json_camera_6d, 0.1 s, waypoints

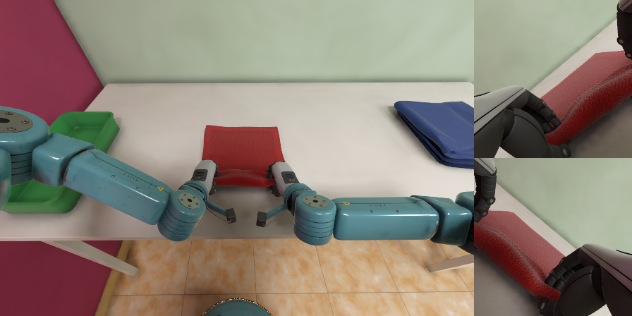R 104 73 553, -9 33 94, 0 -94 33, 19, tips 16 33 122, 21 66 125, 4 69 124. L -69 68 557, 8 33 94, 1 94 -33, 26, tips 15 -27 124, 21 -68 125, 4 -69 125. Base. Head 0 50. Camera 1292, 0 -64 -77
{"right": {"position": [0.104, 0.073, 0.553], "rotation": [-0.996, -0.027, -0.085, -0.003, -0.943, 0.333], "gripper": 0.019, "thumb": [0.016, 0.033, 0.122], "index": [0.021, 0.066, 0.125], "middle": [0.004, 0.069, 0.124]}, "left": {"position": [-0.069, 0.068, 0.557], "rotation": [0.996, -0.035, -0.076, 0.007, 0.942, -0.335], "gripper": 0.026, "thumb": [0.015, -0.027, 0.124], "index": [0.021, -0.068, 0.125], "middle": [0.004, -0.069, 0.125]}, "base": [0.000, 0.000, 0.000], "head": [-0.002, 0.872]}

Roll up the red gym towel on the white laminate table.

{"right": {"position": [0.104, 0.072, 0.556], "rotation": [-0.996, -0.023, -0.086, -0.003, -0.957, 0.291], "gripper": 0.000, "thumb": [0.017, 0.041, 0.121], "index": [0.020, 0.059, 0.123], "middle": [0.004, 0.064, 0.123]}, "left": {"position": [-0.069, 0.068, 0.559], "rotation": [0.996, -0.031, -0.078, 0.007, 0.956, -0.293], "gripper": 0.010, "thumb": [0.016, -0.039, 0.121], "index": [0.021, -0.060, 0.123], "middle": [0.004, -0.064, 0.124]}, "base": [0.000, 0.000, 0.000], "head": [-0.006, 0.871]}
